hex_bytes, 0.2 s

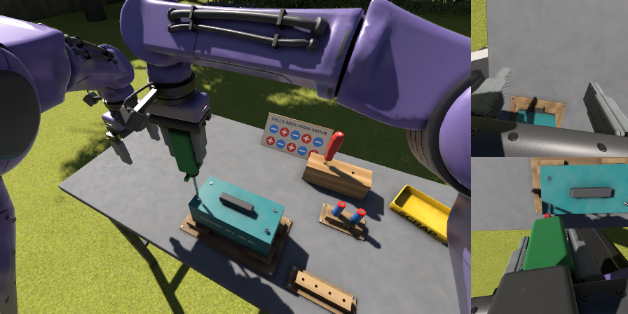R -95 290 302, 0 100 0, 95 0 -30, 46. L -256 388 420, 0 100 0, 45 0 89, 94. Base. Head 3 45. Camera 570, 0 71 70, 100 0 0

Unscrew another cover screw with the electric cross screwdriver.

95683C6AC8008008009DB800800800800800800000800800800800800
